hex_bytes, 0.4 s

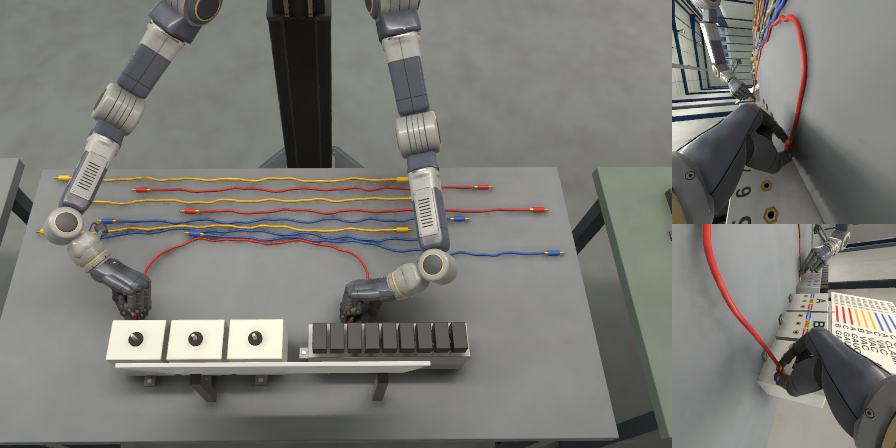R -418 1150 394, 2 70 -71, 100 -4 0, 0, tips 15 35 124, 17 56 126, 7 44 72, -10 40 63, -21 39 57. L 33 1191 397, -38 68 -63, 88 5 -47, 1, tips 14 -36 123, 16 -59 125, 7 -45 63, -10 -43 56, -22 -42 51. Base. Camera 1202, 0 88 47, 100 0 0

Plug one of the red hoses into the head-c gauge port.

7878048578007F9802FEA8008008008008008008008027CD8027FF7C88038087DE8007FD7FB800800800FFF8008008008008008008008008008008008008008008008007FE7FD
